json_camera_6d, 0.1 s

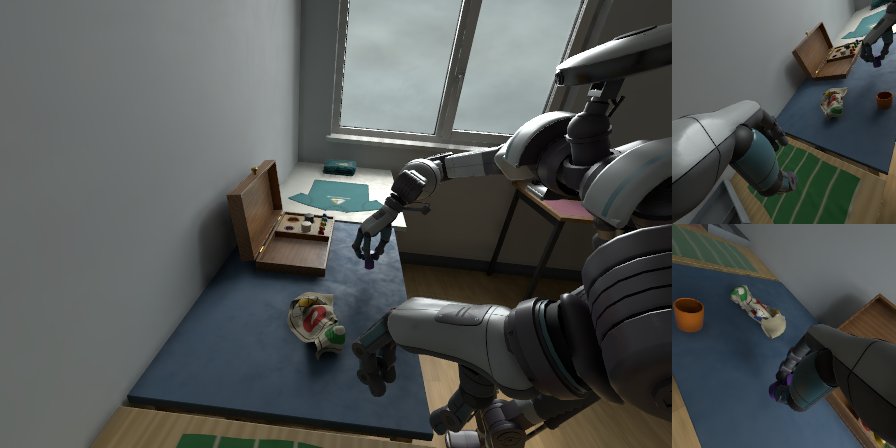R 115 105 1019, -8 90 43, -90 12 -42, 11, tips 22 40 153, 30 68 154, 6 76 155. L 86 192 351, -14 86 48, 76 41 -51, 50, tips 21 -23 153, 30 -93 154, 6 -93 154. Base. Camera 1401, 7 -89 -44
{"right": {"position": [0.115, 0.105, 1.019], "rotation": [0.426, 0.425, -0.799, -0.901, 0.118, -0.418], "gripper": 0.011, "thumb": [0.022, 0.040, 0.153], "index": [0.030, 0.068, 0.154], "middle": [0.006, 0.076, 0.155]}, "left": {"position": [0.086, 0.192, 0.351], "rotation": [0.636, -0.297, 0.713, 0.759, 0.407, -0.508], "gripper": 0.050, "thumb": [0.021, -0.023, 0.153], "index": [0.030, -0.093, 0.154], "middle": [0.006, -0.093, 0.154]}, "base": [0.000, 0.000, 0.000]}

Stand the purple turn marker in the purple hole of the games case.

{"right": {"position": [0.105, 0.059, 1.010], "rotation": [0.397, 0.432, -0.810, -0.915, 0.111, -0.388], "gripper": 0.000, "thumb": [0.022, 0.046, 0.152], "index": [0.030, 0.065, 0.153], "middle": [0.006, 0.071, 0.153]}, "left": {"position": [0.086, 0.192, 0.351], "rotation": [0.636, -0.297, 0.713, 0.759, 0.407, -0.508], "gripper": 0.049, "thumb": [0.021, -0.023, 0.153], "index": [0.030, -0.093, 0.154], "middle": [0.006, -0.093, 0.154]}, "base": [0.000, 0.000, 0.000]}
